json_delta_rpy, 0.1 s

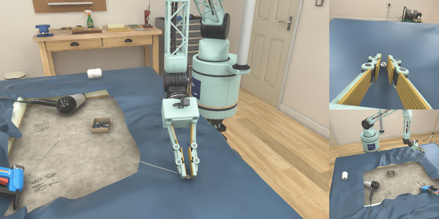R 499 725 862, 17 80 -58, 98 -21 0, 19. Base. Camera 765 1291 1375, -29 -85 -44, -95 32 -1

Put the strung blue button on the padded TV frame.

{"arm": {"position": {"x": -0.3, "y": 0.6, "z": -2.3}, "grip": 0.08}}
